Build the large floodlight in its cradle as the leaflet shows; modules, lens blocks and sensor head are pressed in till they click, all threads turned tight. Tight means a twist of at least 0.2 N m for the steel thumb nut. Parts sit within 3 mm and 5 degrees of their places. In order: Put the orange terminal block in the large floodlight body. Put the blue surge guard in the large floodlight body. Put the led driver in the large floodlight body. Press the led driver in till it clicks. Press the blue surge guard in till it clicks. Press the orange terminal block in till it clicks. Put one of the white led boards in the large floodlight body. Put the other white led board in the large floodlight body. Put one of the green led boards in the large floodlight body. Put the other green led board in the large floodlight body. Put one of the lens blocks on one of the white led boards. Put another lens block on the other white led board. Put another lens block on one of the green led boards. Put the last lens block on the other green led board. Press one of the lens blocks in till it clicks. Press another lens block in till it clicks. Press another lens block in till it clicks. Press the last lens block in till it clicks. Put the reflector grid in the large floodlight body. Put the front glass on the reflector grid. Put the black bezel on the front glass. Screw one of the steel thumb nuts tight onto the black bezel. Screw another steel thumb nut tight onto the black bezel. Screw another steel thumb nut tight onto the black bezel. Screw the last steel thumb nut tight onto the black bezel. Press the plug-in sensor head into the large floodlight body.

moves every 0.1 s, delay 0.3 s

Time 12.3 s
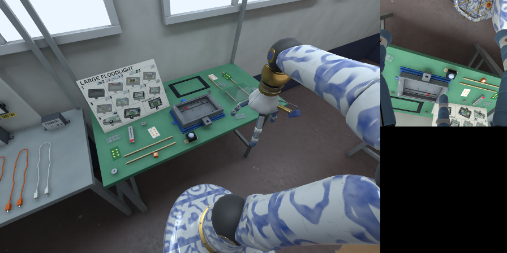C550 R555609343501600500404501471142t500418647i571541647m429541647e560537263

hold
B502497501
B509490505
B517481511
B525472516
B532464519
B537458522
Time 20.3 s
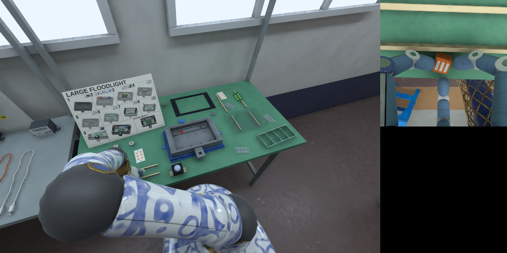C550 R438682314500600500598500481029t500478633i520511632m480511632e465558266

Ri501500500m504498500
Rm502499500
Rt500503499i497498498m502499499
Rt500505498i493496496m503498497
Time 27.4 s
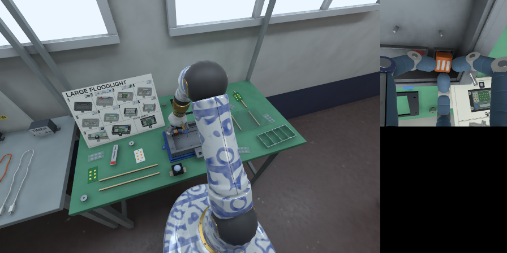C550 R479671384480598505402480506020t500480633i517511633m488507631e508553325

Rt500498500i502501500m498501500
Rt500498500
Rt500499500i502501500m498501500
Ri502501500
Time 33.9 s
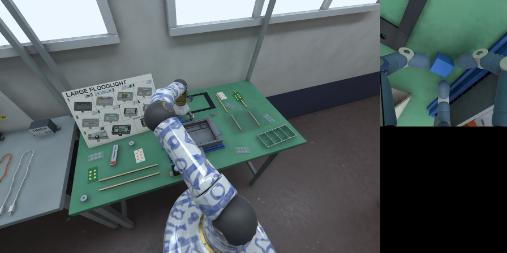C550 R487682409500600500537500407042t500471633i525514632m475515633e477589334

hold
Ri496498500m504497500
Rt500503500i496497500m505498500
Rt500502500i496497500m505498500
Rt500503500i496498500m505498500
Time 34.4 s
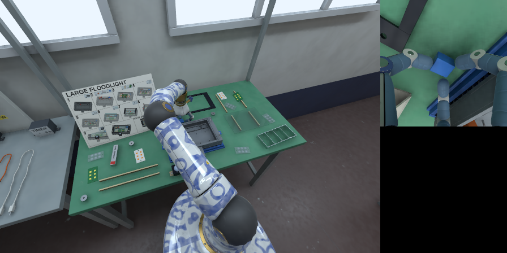C550 R487682409500600500537500407034t500476633i522513633m478512633e477589334

Rt500503500i496498500m505497500
Rt500499499i499500499m501499499
Rt500501498i496498497m504497497
Rt500503497i493496495m507496495
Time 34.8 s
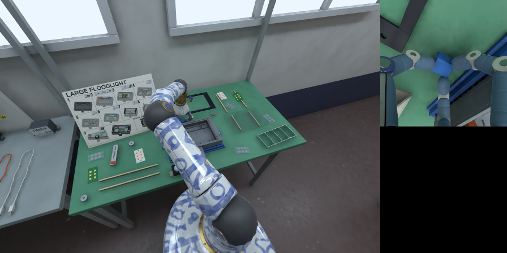C550 R487681409500600500537500407027t500478633i519510633m482511633e477589334

Rt500504498i492496495m508496495
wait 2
R500493500
R501485500500499500500
R503474498501491499500
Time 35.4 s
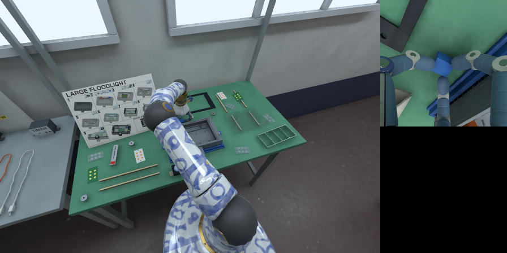C550 R487682409500600500537500407027t500478632i519510633m482510633e477589334

R506466497501482499500i492498496e501479490
R512463494502473499500i492499496
R520466491502466498500
R526472488502463497500
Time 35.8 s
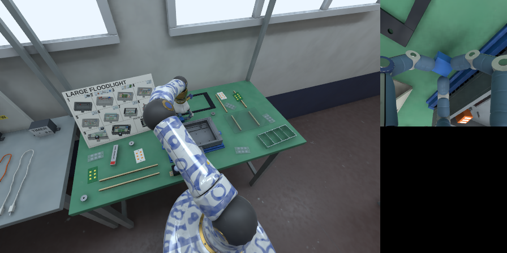C550 R488675409500600501542500409026t500478632i519508632m482510633e477585332

R530479487502462496500
R532485486502461496500
R534490485502462495500i491500496
R534496484502464495500
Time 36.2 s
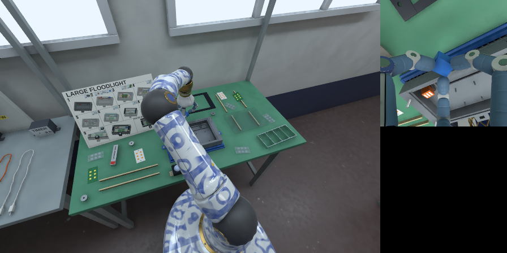C550 R496661405501600505579502439026t500479632i519508632m482510633e480572327

R533501485501467495500e517482493
R528510488501471496500e514489498
R521518491501477496500e512495503
R511520495500485497500e507501506
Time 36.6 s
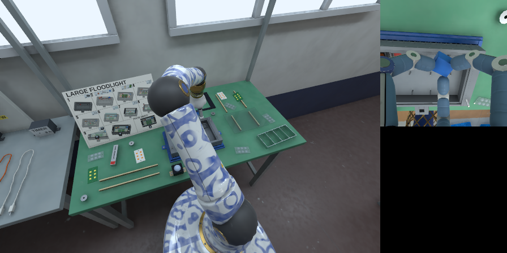C550 R510656399503600510600498492026t500479632i518509632m481510633e489559322

R504517498500492498500
R501510500500496499500
Ri491500496
Rm509495494
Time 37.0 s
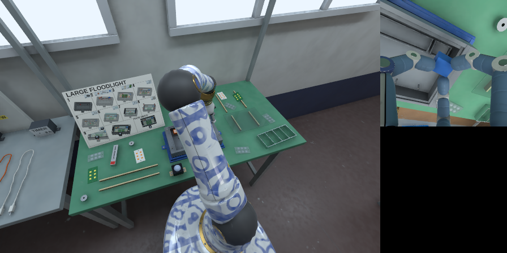C550 R519663395503599512596493527026t500479632i518509632m481510633e494557322

hold
R500500500
R500502500
R500504500499500501500
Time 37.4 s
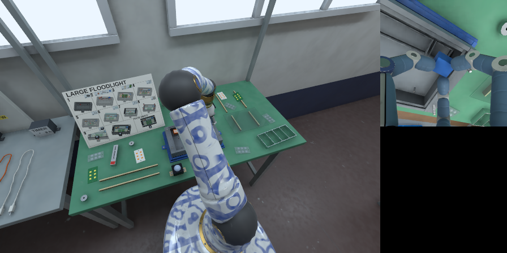C550 R519666395504599512595493530026t500479632i518509632m481510633e494558324

R499505500
R499506501499500501500
R499506500499500501500
R500505500499500501500
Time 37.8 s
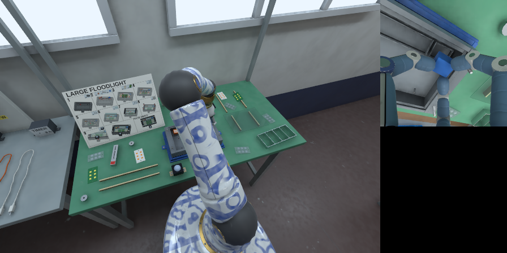C550 R519666395503599512595493530026t500479632i518509632m481510633e494558324

R500505500499499501500
R500506500
R500506500i492500497
R500505500
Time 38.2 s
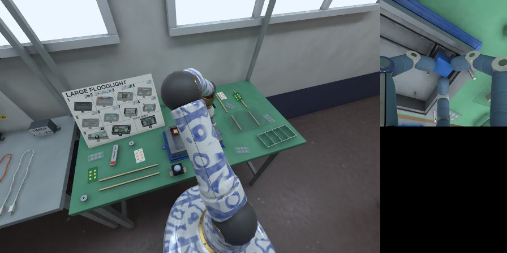C550 R519669395502599510595495530026t500479632i518509632m481510633e495559326

R500504500
hold
R500499500t500502499i491500496
hold
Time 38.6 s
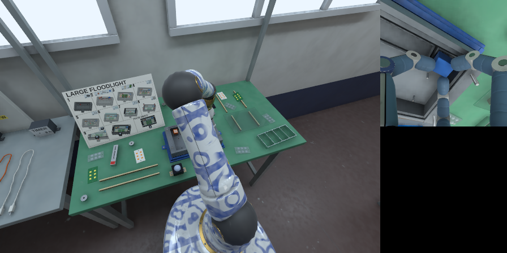C550 R519671395501600510595496531026t500479632i518510632m481510633e495561327

R500500500
hold
hold
Ri492500496
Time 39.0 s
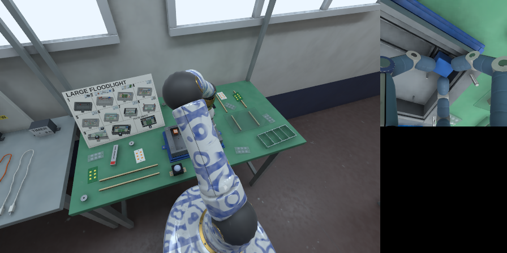C550 R519671395501600510595496531026t500479631i518510633m481510633e495561327

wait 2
R501500500m510496493
R500501501
R499501501
R498500500t500502500
R498500499
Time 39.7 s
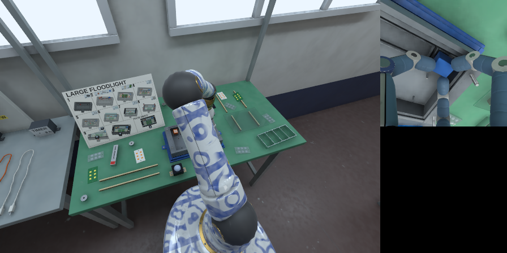C550 R519672395501600510595496531026t500479631i517510632m481510633e495561327

R500501498
R501501499m510496494
Rm511495494
Ri491499496
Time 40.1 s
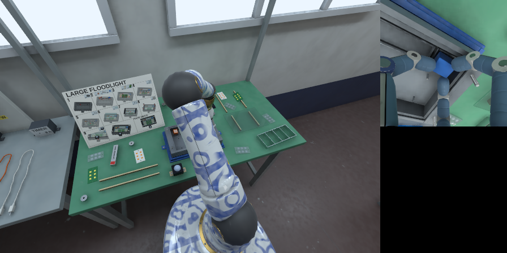C550 R518672395501600510595496531026t500480632i518510632m481511632e495561327

Rm510496495
R500501500
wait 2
R500500500t500501499i494499497m507497496
Rt500501500i498500499m502499499
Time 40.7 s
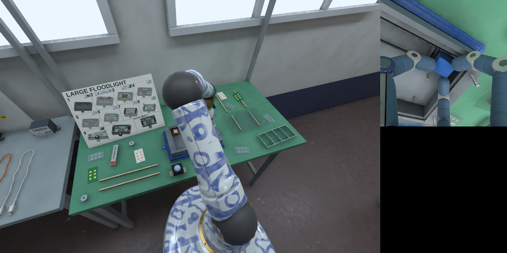C550 R518672395501600510595496531026t500479632i518510633m481511632e495561327

Rt500499500i501500500m499500500
Rt500498500i501501500m499501500
Rt500497500i502501500m498501500
hold
R501500500i502501500
hold
Rt500499501
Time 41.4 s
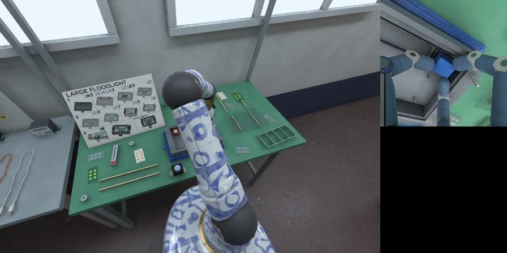C550 R518672395501600510595496531030t500477632i519511633m480511632e495561327

R500499500
R500498500
R500495500
R500492500
R500488500
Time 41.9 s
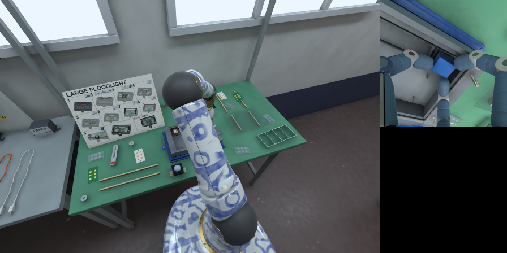C550 R519672395501600510595496531032t500476633i521512633m479512632e495561327

R500482500
R500475500
R500473500
R500483499499500500500
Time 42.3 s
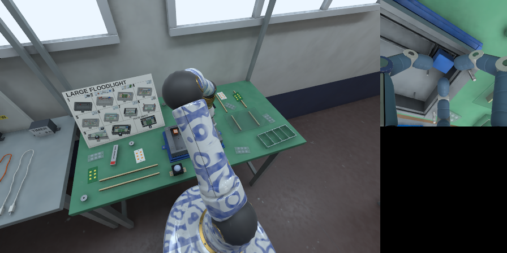C550 R519668395501600510595496531033t500476633i521512633m479512632e495559326

R500494500
hold
hold
Ri501500501m499501501
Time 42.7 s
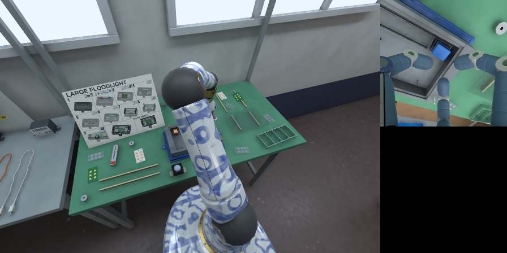C550 R519659395501600510595496531033t500476633i521512633m479512632e496555322

Rt500492507i507504507m493504507
Rt500476514i523514515m477514515
Rt500455514i537522514m463521514
Rt500457508i542524507m459524507
Rt500466500i530517500m470517500
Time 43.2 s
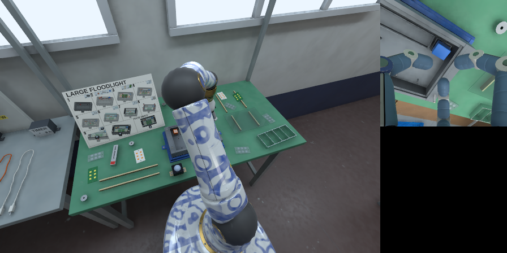C550 R519659395501600509595496531036t500474634i522513634m477513634e496555322

hold
Rt500492498
hold
R499499499t500506500i498499500m502499500
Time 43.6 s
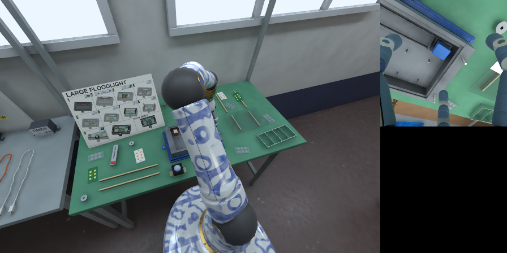C550 R519659395501600509595496531134t500426649i566538648m435538648e496555322

R494495498500499500500t500514500i493496500m507496500
R487491495500496500500i491494500m510495500
R475492491500489499500t500509499i491495499m509495499
R463496487499482498500t500505499i492495499m509495499
